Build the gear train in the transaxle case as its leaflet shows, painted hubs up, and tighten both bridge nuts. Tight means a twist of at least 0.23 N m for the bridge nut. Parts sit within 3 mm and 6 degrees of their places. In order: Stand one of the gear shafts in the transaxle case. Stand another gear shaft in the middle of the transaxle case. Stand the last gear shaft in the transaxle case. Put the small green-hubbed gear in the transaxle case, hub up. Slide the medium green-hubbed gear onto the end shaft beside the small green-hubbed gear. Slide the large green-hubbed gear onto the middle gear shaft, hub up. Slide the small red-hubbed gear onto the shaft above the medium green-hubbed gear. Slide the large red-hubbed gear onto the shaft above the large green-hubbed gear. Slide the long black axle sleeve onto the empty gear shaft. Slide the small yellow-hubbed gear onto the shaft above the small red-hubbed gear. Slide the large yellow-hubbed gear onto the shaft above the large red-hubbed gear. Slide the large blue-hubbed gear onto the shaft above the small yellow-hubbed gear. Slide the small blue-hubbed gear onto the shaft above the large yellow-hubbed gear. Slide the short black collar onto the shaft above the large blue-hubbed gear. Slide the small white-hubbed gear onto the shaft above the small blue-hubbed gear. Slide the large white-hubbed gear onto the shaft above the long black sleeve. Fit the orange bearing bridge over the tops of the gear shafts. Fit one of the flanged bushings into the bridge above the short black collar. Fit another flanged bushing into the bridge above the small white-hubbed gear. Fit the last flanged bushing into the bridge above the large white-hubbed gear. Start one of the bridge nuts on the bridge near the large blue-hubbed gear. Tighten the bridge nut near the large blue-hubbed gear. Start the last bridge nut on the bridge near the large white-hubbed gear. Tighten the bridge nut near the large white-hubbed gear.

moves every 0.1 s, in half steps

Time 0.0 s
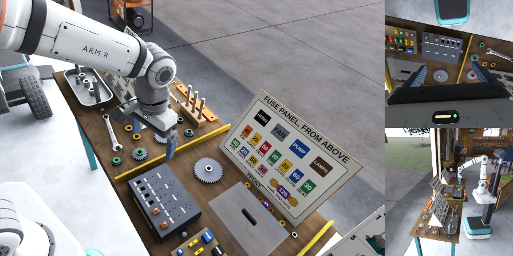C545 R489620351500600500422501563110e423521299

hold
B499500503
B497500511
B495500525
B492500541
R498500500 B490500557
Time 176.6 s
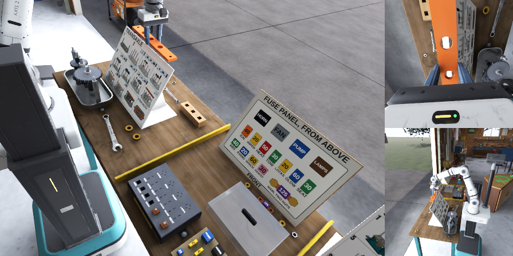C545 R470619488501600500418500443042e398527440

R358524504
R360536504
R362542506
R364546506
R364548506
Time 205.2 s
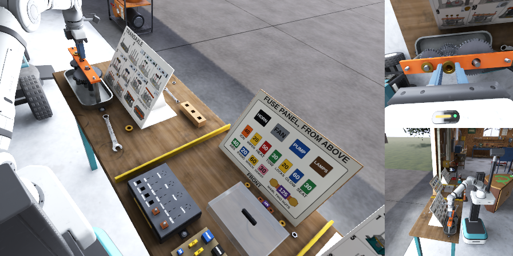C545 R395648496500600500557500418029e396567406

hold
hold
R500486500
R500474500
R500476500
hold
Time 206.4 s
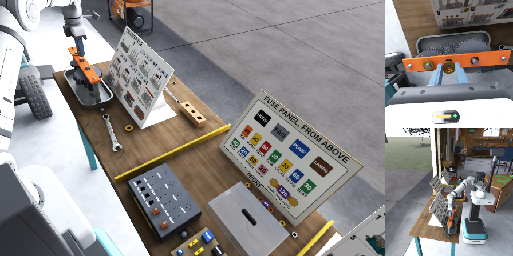C545 R395645496500600500557500418029e396566406

R496512496
R498512496
R498510496
R496510498
R498510500
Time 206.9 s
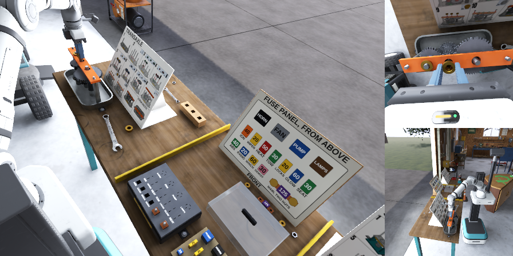C545 R394648496500600500557500418029e395566406

R500512500
R502512500
R500512500
R500512500
R500510500
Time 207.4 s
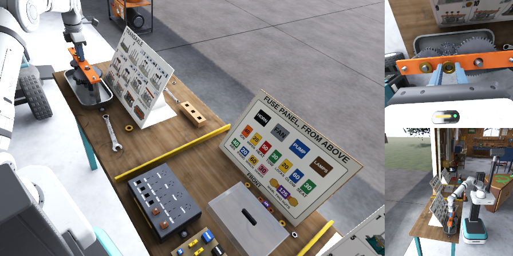C545 R393652496500600500557500418029e395567407

R500512500
R500512500
R500510500
hold
hold
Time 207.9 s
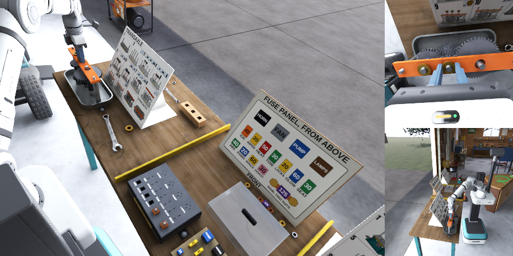C545 R393654496500600500557500418029e395568407

R502500500500500502512
hold
hold
hold
hold
hold
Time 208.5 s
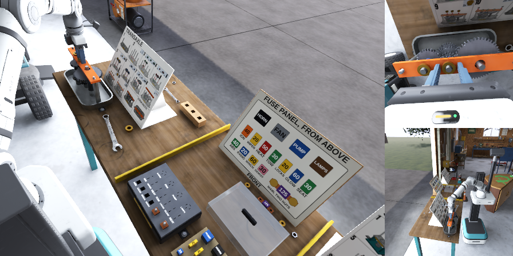C545 R394654496500600500557501418041e396568407

R503478494
R512456484500502500504
R539448457500506500500
R568460430500512500500
R590478407500518500500
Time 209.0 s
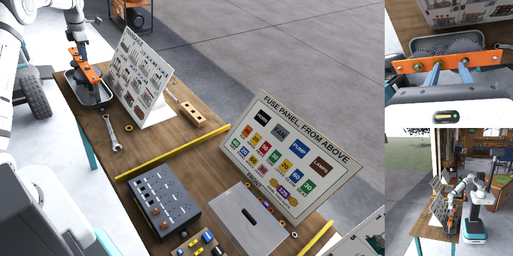C545 R401646488500600500554501416045e399558400

R597492398500522500500
R598504394498526500500
R599510396498528498500
R597522398498528498500
R595536400498526500500
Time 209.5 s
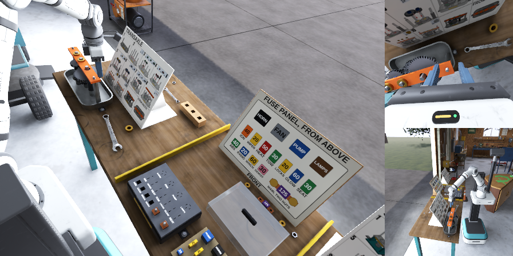C545 R425647462500600501534501406045e410542383

R590556405498526500500
R586570409500524498500
R582578412500520498500
R581580414500518500500
R577584417498516500500
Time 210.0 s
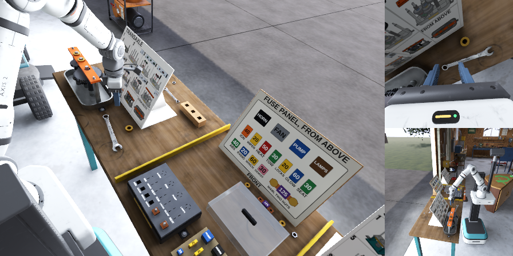C545 R446664439499600501515501401045e421541378

R568586426498512498500
R547576450500508498500
R523562475
R507536491
hold
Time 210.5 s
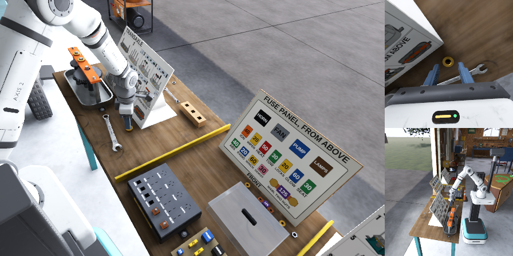C545 R456682427499600500509500400045e431547381

hold
hold
hold
R500516502
R500532504
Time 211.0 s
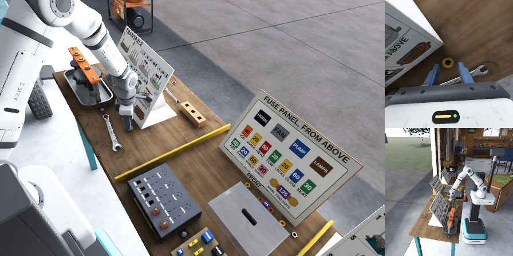C545 R456684427500600500509500400045e431547382

R500540504
R500536502
R498522498
hold
hold
R500498500500500500460
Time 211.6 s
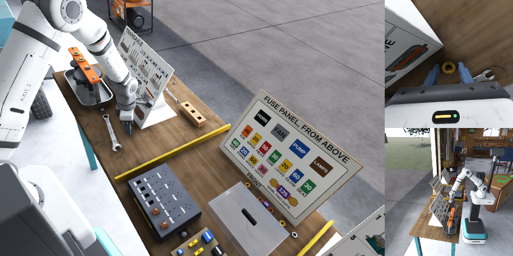C545 R456690428500600500509500400045e433552386

R502498500500500500460
R502500500500500500460
R500500500500500500462
hold
hold
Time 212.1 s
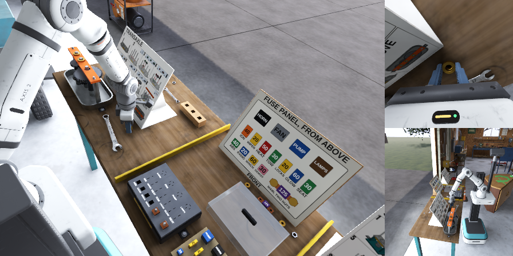C545 R456690428500600500509500400030e433552386

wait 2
R498476502
R495448507
R477416525500496500500
R455400544500490500500
R433398566500484500500
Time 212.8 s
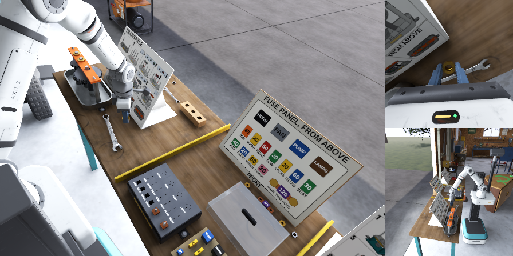C545 R452675432500600500512500401030e426544380

R422404577500480500500
R417408582498476500500
R417410582500474502500
R415412582500472502500
R413418585500470502500
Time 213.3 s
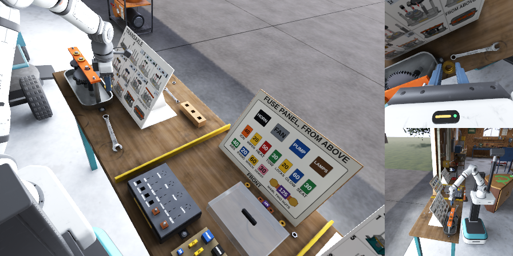C545 R432652452500600500532500405030e413540379

R408434591500468500500
R402454596500468500500
R404474596500472502500
R411488587500478502500
R438514560502486502500
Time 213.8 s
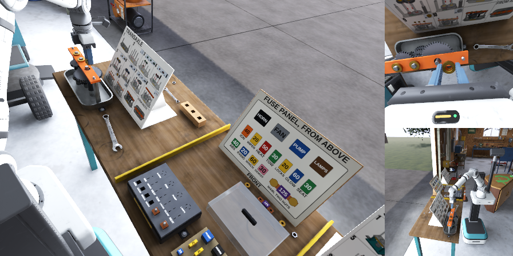C545 R409640476500600499555499416030e403548390

R465532532
R489528511
R498510504500500500500
hold
hold
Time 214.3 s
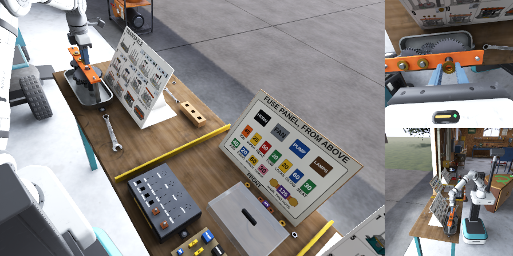C545 R404645480500600500557500418030e401552395

hold
R500502500
R500506500
R500510500
R502512500
R502512500
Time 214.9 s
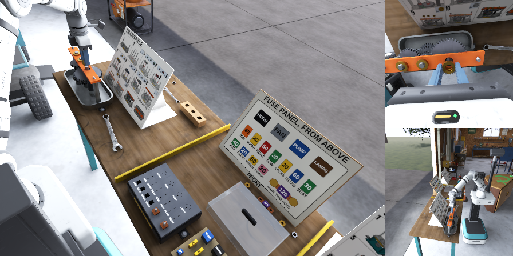C545 R404647480500600500557500418030e401553395

R500512500
R500512500
R500512500
R500512500
R500512500
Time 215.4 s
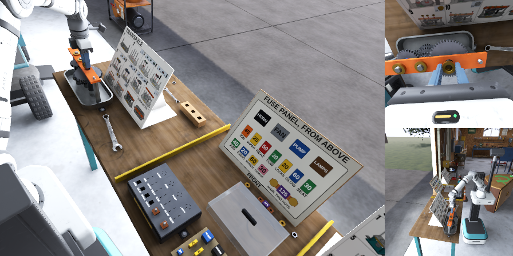C545 R404650481500600500557500418030e401554396

R500512500
R500512500
R500510498
R500500500
hold
